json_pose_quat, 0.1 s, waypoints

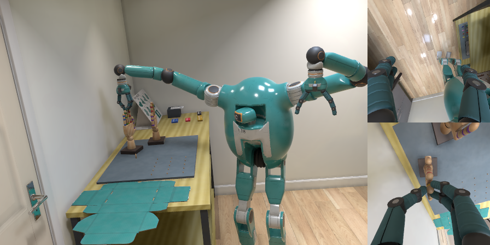R 180 -768 1147, 4 3 -100, -7 100 3, 4, tips 0 -11 145, 12 11 146, -12 10 146. L 368 349 1178, 0 0 -100, 0 -100 0, 126, tips 0 75 145, 12 -74 147, -12 -74 147. Base. Camera 1849 466 1560, -86 -44 -26, -42 90 -11
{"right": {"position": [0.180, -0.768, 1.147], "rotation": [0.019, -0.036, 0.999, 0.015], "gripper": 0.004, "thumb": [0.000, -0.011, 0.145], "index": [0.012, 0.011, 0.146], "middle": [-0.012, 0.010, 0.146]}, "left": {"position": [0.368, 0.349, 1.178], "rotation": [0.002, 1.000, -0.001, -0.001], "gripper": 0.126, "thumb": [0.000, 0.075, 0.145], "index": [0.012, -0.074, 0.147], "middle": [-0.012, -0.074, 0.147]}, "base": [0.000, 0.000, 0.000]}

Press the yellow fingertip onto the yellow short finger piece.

{"right": {"position": [0.180, -0.768, 1.141], "gripper": 0.000, "thumb": [0.000, 0.002, 0.139], "index": [0.012, -0.001, 0.141], "middle": [-0.012, 0.001, 0.143]}, "left": {"rotation": [0.000, 1.000, 0.001, 0.000]}}
